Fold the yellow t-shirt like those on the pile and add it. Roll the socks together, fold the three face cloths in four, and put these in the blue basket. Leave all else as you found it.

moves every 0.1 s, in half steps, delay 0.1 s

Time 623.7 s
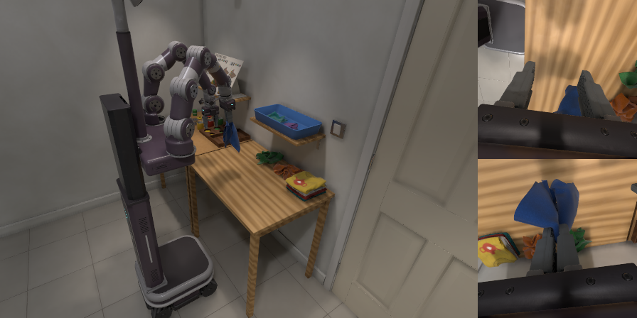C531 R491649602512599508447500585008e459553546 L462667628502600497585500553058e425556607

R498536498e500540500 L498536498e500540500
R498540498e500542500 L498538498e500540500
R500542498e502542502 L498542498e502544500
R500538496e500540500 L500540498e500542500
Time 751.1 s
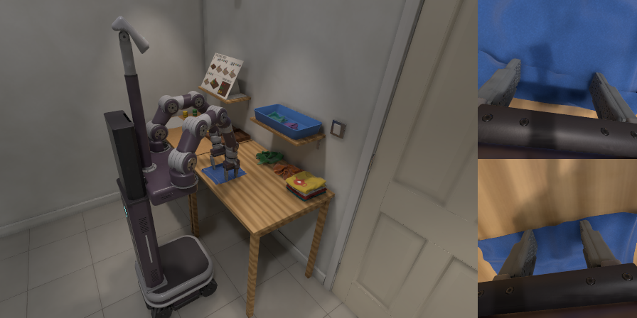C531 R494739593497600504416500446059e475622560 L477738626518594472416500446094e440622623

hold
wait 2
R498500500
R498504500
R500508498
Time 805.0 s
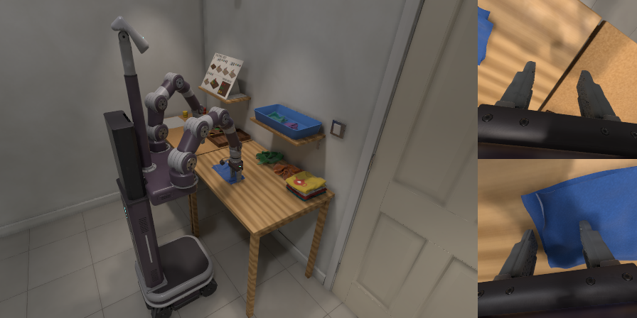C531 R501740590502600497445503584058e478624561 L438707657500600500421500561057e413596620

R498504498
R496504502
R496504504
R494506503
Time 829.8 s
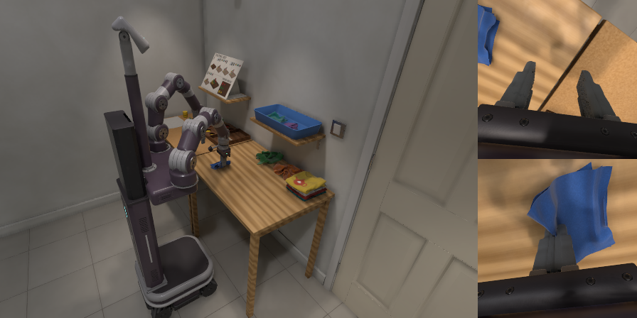C531 R481732623499600504446496584004e463627573 L439707657500600500421500561057e413596620

R500432484499500494500
R502434480499500494500
R504436478499500494500
R504438476499500494500
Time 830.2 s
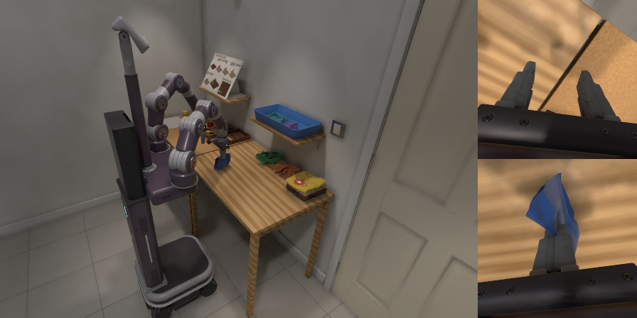C531 R481717621504600504446499584004e461616567 L439707657500600500421500561057e413596620

R507440473
R509442469502500496500
R514444462502502496500
R518446458502502496500
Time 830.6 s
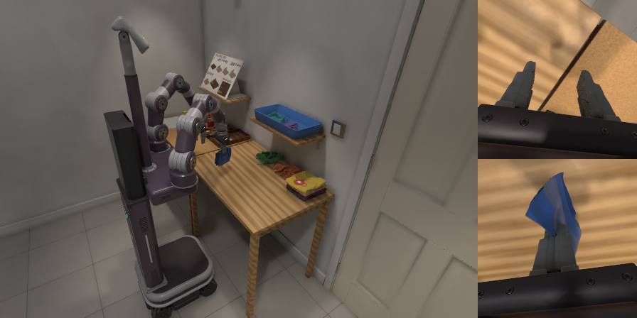C531 R482704615508600505446500584004e459606560 L439707657500600500421500561057e413596620

R520448456502500496500
R520452456502500496500
R516464462
R511476473500500498500
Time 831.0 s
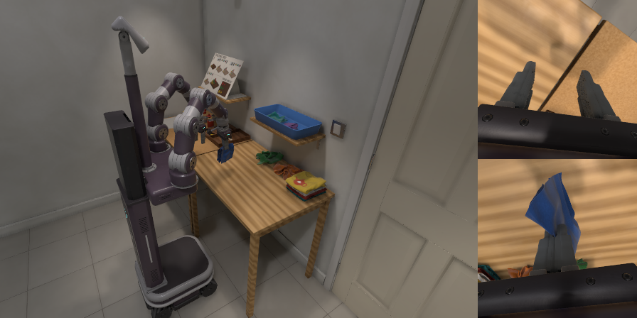C531 R486693607511599507447500584004e458597550 L439707657500600500421500561057e413596620

R507488485
hold
hold
hold
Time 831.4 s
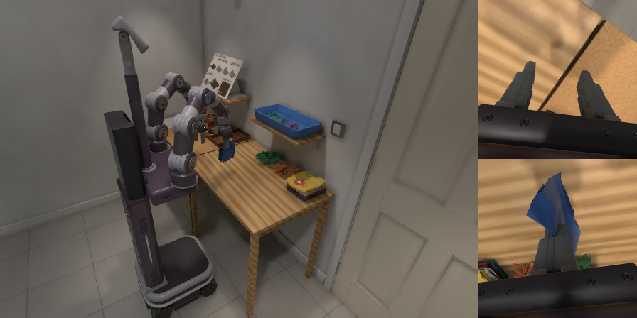C531 R488690603512599507447500584004e458594547 L439707657500600500421500561057e413596620

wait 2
R500496496 L500496496
R500490498e500494502 L500490498e500492500
R500482498e500484502 L500482498e500484502
R500476498e500476502 L500476498e500478502
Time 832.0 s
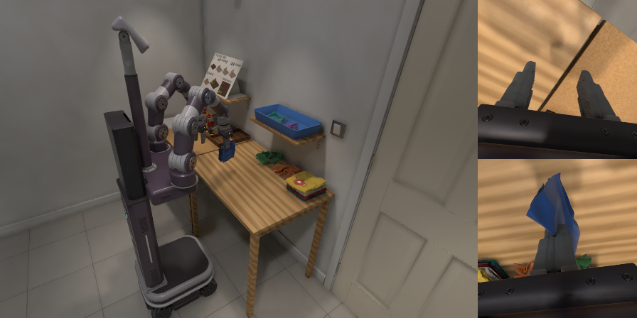C531 R488690603512599507447500584004e458594547 L439706657500600500421500561057e413596620

R500470496e500470502 L500468498e500470502
R500462496e500464500 L500460498e500462500
R500454498e500460500 L498454496e498458498
R500448498e498456498 L498448496e498454496
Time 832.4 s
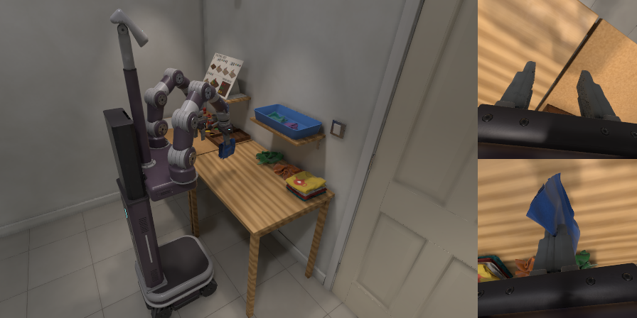C531 R488683603512599507447500584004e458587547 L439699657500600500421500561057e413589620

R498446496e498454498 L500448498e498454496
R498454496e500458500 L500454498e500458500
R500460498e500462502 L500460496e502460502
R500460498e500462502 L500460496e500460502
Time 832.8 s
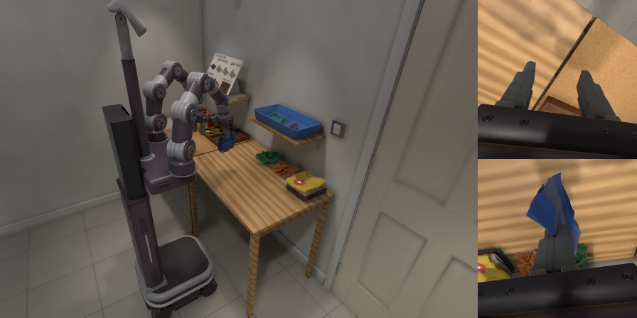C531 R488672603512599507447500584004e457577546 L439688657500600500421500561057e413579620

R500458498e500460502 L500456498e500460500
R500456498e500458502 L500454498e500458500
R500456496e500458500 L498454498e500458500
R500458496e500460500 L498458496e500460502
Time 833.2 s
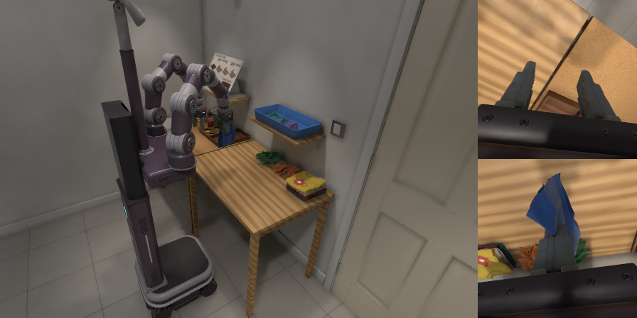C531 R488663603512599507447500584004e457568546 L439679657500600500421500561057e413570620

R500460496e500460502 L500460496e500462502
R500456498e500460502 L500458498e500460500
R500456498e500460500 L500456498e500460500
R498458496e500460502 L500458496e500460502
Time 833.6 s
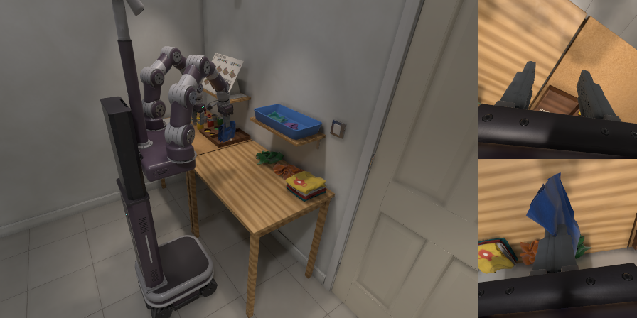C531 R488654603512599507447500584004e457559546 L439670657500600500421500561057e413561620

R498458496e500460502 L500456496e500458502
R500458498e500460502 L500458498e500460502
R500460498e500462502 L500460498e500462502
R500460496e500462502 L500460498e500462502
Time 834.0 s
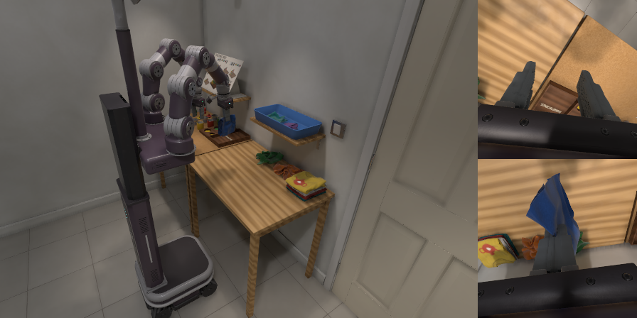C531 R488645603512599507447500584004e457550546 L439661657500600500421500561057e413552620

R500458496e500460500 L498458496e500460500
R500458496e500460502 L498458496e500460500
R500458496e500460502 L500458496e500460502
R500456498e500458500 L500454498e500458500
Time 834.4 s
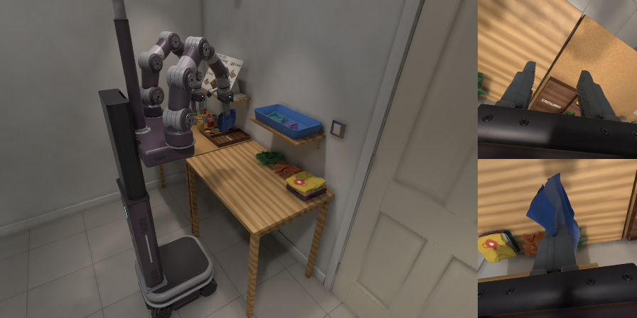C531 R488637603512599507447500584004e457542546 L439653657500600500421500561057e413543620

R500456498e500460500 L500456498e500458500
R498458496e500460500 L500458498e500460500
R498458496e500460500 L500460496e500462500
R500458496e500462502 L500458496e500460500
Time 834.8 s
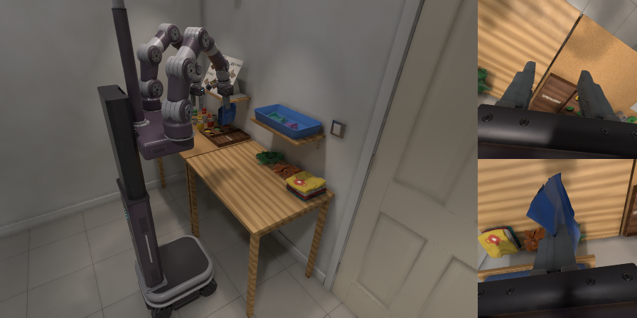C531 R488628603512599507447500584004e457533546 L439644657500600500421500561057e413534620

R500460496e500462502 L498460496e500460502
R500460496e500462502 L498460496e500462502
R500460498e500462502 L500458498e500462500
R500462498e500462502 L500460498e502462502
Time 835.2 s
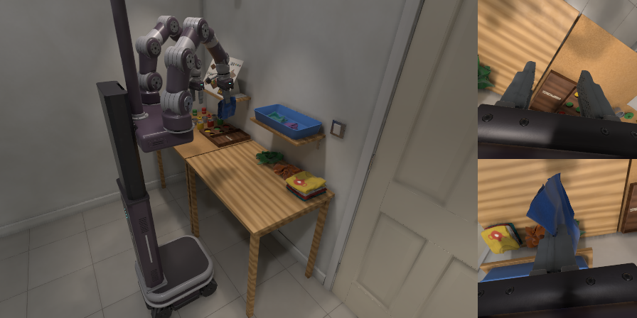C531 R488619603512599507447500584004e457524546 L439635657500600500421500561057e413526620

R498468496e502464504 L500468496e505466506
R498476496e503472506 L500478496e505474506
R500486496e500484504 L500484496e502484504
hold
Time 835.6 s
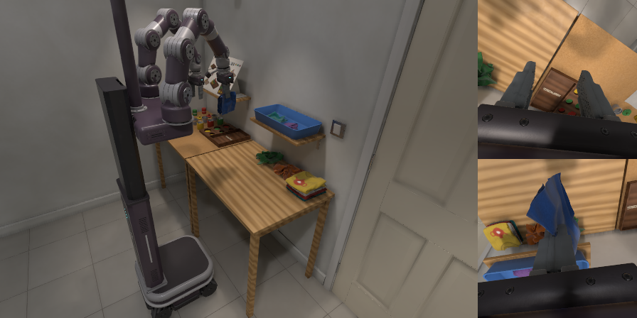C531 R488612603512599507447500584004e458516547 L439629657500600500421500561057e413518620

R500496496
hold
hold
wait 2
B503500500
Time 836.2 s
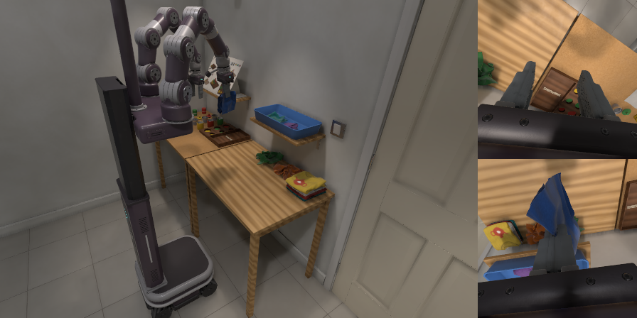C531 R488612603512599507447500584004e458516547 L439628657500600500421500561057e413517620

B512501500
B524501501
B536501502
B545502502
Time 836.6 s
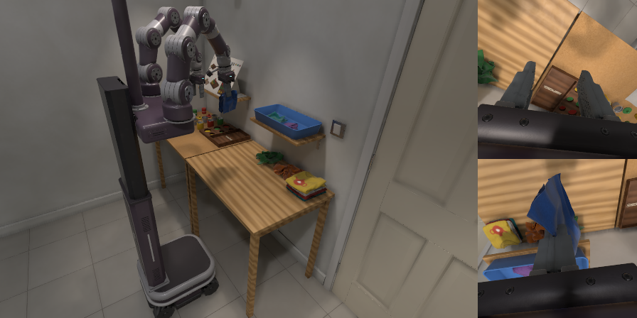C531 R491611605512599508446500584004e462516550 L441627659501600500421500561057e418517623

B551503502
L504500502 B554503502
B553502502
B549502502
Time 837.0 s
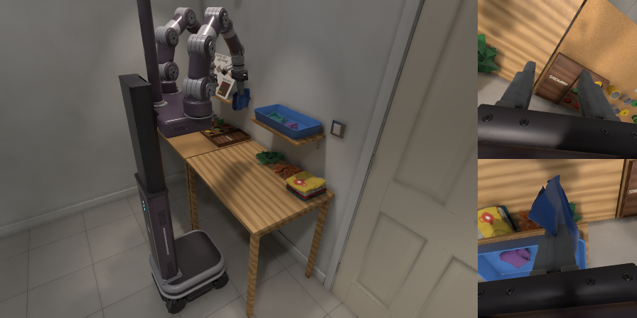C531 R510612620511599507446500584004e479516563 L460628673500600500420500560057e435517636

B542502501
B532502501
B520501501
hold
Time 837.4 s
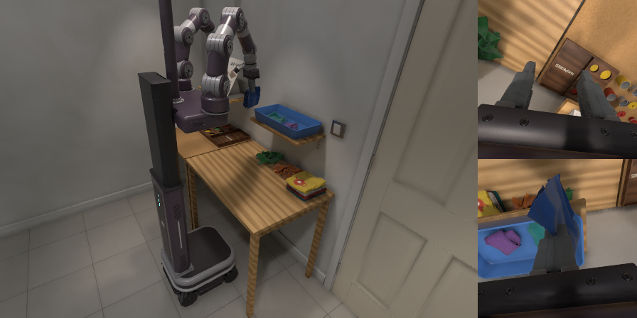C531 R525612631511599507446500584004e494515573 L475628684500600500420500560057e449517646

hold
B500500500
hold
hold
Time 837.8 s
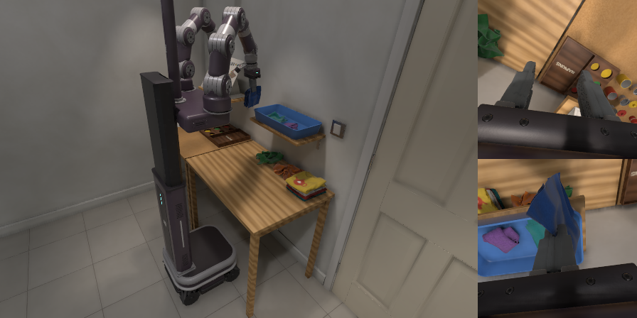C531 R525611631512599507445500584004e496515574 L475628684500600500420500560057e450517647

hold
hold
hold
hold
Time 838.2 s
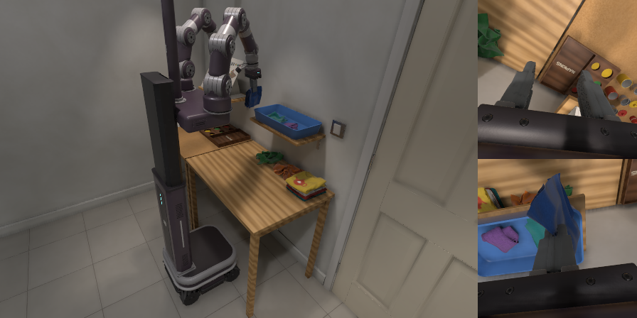C531 R527612632511599507445500584004e496516575 L476628685500600500420500560057e451517648

hold
hold
hold
hold
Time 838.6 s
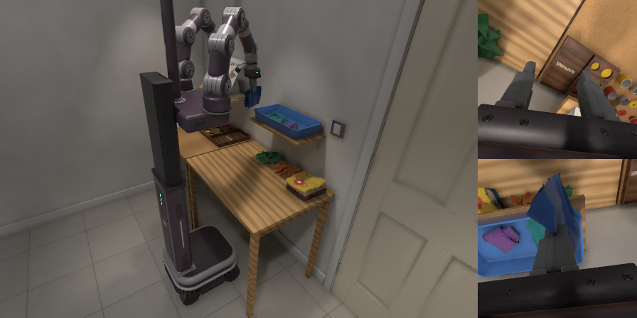C531 R526612632512599507445500584004e496516575 L475628685500600500420500560057e451517648

hold
hold
hold
R508498501
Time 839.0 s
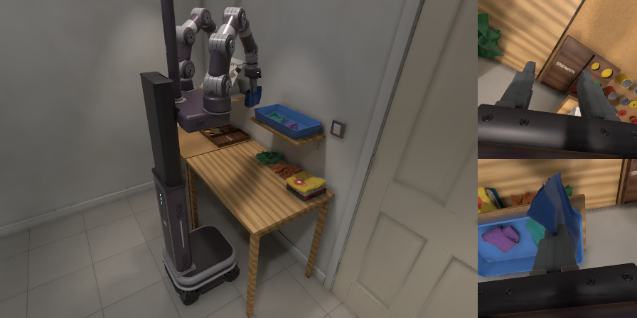C531 R526612632512599507445500584004e496516575 L476628685500600500420500560057e451517648

R521500510502500498500
R538502520
R551502527504502496500
R553504531
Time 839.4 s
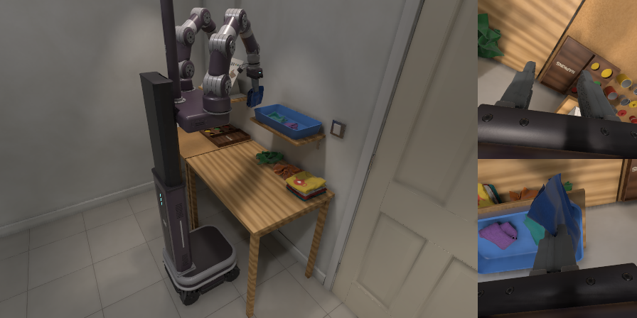C531 R530612634512599508445500584004e499518577 L476628685500600500420500560057e451517648

R549506529504500496500
R547510527504500496500
R545514526504500496500
R547522527
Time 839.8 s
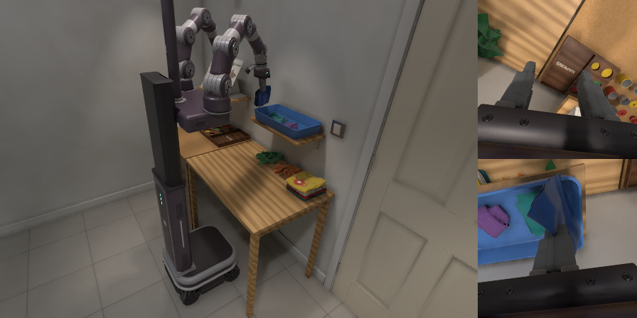C531 R542614642515598509446500584004e504524582 L476628685500600500420500560057e451517648

R545532530
R539542524
R532548517
R521552506
